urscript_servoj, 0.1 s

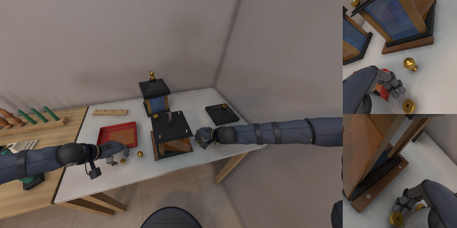R joints 91 51 -124 118 33 -40 71, 480 -163 15, 0 0 -100, 89 46 0, 19, tips 14 29 124, 24 63 125, 6 63 125, -10 42 59, -21 41 54. L joints 93 81 -126 133 46 -32 32, 376 245 39, 0 0 -100, -77 63 0, 37, tips 15 -21 124, 24 -73 125, 6 -73 125, -10 -40 66, -21 -39 60. Torso joints 693. Base. Head 0 45. Camera 132 0 588, 71 0 -70, 0 -100 0
servoj([1.5942, 0.8892, -2.1704, 2.0632, 0.5735, -0.6968, 1.2444]) # right
rq_move(204) # right
set_thumb([0.014, 0.029, 0.124]) # right
set_index([0.024, 0.063, 0.125]) # right
set_middle([0.006, 0.063, 0.125]) # right
set_ring([-0.010, 0.042, 0.059]) # right
set_little([-0.021, 0.041, 0.054]) # right
servoj([1.6306, 1.4193, -2.2067, 2.3300, 0.8025, -0.5612, 0.5551]) # left
rq_move(157) # left
set_thumb([0.015, -0.021, 0.124]) # left
set_index([0.024, -0.073, 0.125]) # left
set_middle([0.006, -0.073, 0.125]) # left
set_ring([-0.010, -0.040, 0.066]) # left
set_little([-0.021, -0.039, 0.060]) # left
set_torso([0.693])
set_base([0.000, 0.000, 0.0000])
set_head([0.0009, 0.7820])

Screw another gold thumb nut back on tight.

servoj([1.6308, 0.8978, -2.1714, 2.0832, 0.6160, -0.7064, 1.2221]) # right
rq_move(245) # right
set_thumb([0.015, 0.039, 0.122]) # right
set_index([0.023, 0.058, 0.124]) # right
set_middle([0.006, 0.058, 0.123]) # right
set_ring([-0.010, 0.043, 0.058]) # right
set_little([-0.021, 0.041, 0.052]) # right
servoj([1.5805, 1.3867, -2.2049, 2.2982, 0.7298, -0.5305, 0.6130]) # left
rq_move(158) # left
set_index([0.024, -0.072, 0.125]) # left
set_middle([0.006, -0.071, 0.125]) # left
set_ring([-0.010, -0.041, 0.066]) # left
set_little([-0.021, -0.039, 0.059]) # left
set_base([0.000, 0.000, -0.0003])
set_head([0.0016, 0.7830])
